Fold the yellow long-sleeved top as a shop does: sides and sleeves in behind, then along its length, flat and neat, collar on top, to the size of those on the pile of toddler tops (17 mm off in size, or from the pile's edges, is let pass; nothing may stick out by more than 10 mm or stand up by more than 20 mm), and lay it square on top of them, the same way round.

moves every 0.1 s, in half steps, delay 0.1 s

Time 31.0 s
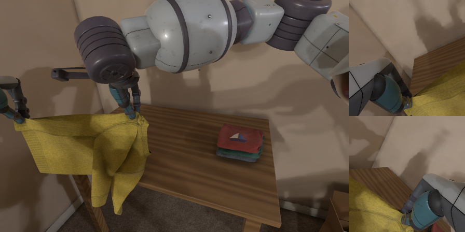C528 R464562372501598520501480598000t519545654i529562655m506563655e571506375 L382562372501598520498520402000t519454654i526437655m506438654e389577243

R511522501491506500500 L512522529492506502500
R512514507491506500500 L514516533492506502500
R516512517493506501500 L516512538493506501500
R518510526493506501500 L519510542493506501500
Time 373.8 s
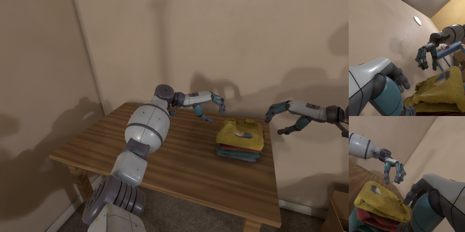C528 R599604409451578539439437548045t521525653i530591654m506590654e689602277 L540600430563577508423563491044t521474653i530410655m506410654e458602323

R506508497505494507500 L491506500499506493500
R504504497503496504500 L496504500
hold
L500500500500500500500
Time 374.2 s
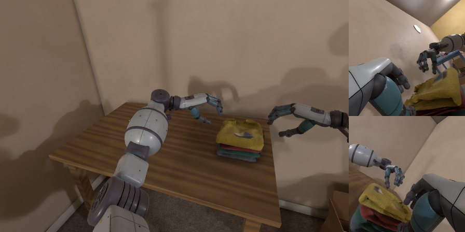C528 R600605408446574540440433543045t521525653i530591654m506590654e688606276 L539601430567574506426567493044t521474653i530410655m506410654e459603323

L500500500
Rt500502500i500499500m500499500 Lt500499500i500502500m500501500
R497500501498500499500t500505500i500496500m500495500 L503498499501502503500t500495500i500506500m500505500
R495496502497498496500 L505498498500502504500
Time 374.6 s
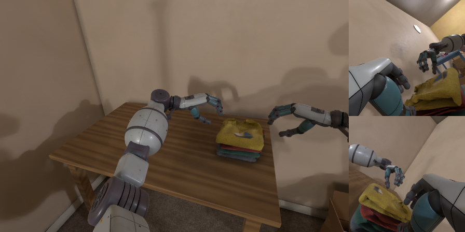C528 R600605408446574539440433544044t521526653i530590654m506590654e688605277 L539601430567574506426567493043t521474653i530411655m506410654e459602324

R493494505495496493500t500501500i499500500m500499500 L509496500500504509500t500495500i500505500m500505500
R490492506492496489500t501506499i500497499m500499499 L512494499498506512500t500499500i500502500m499500500
R486490509490496485500t500501500i500498500m500499500 L516492500500508518500t501494499i500505499m500501500
R484490509487494482500t500503500m500498500 L521492500500508521500t500498500i500501500m500501500
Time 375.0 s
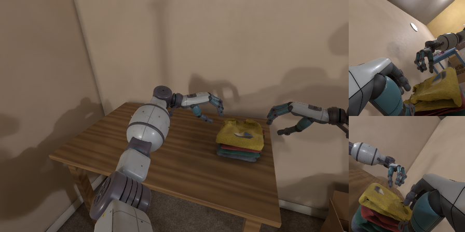C528 R598604409450579534435439545035t521531653i530586654m506586654e687599281 L541600429561579503421561496033t521469653i530417655m506415654e461597327

R483490511488494480500t500506499i500496500m500497500 L524490502499510522500t500497500i500502500
R481492510486494479500t500499500i500501500m500501500 L525494500498510524500t500501500i500498500
R480494512486492479500i500501500m500501500 L526494498500510525500t500501500e526450523
R480494512486492479500 L523496499502510526500e527452521
